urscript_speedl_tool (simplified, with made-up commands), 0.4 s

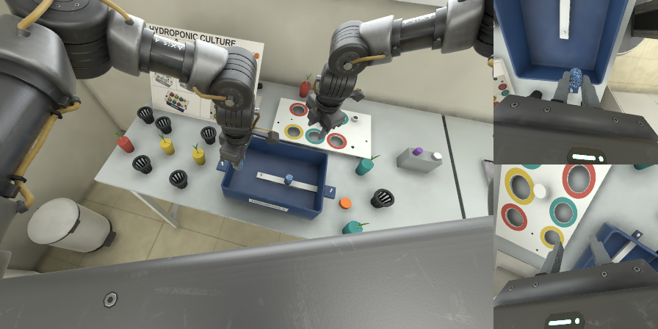R 225 559 444, 7 99 11, 45 6 -89, 48. L -23 544 316, 0 100 -1, -39 -1 -92, 22. Base. Camera 1534, 0 87 49, 100 0 0

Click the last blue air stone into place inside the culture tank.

right: speedl(in_tool([0.168, -0.107, 0.057, -0.14, -0.15, 0.69]), a=5)
right: rq_move(144)
left: speedl(in_tool([0.118, -0.083, 0.120, 0.01, 0.01, 0.00]), a=5)
left: rq_move(255)
set_base([0.000, 0.000, 0.000])
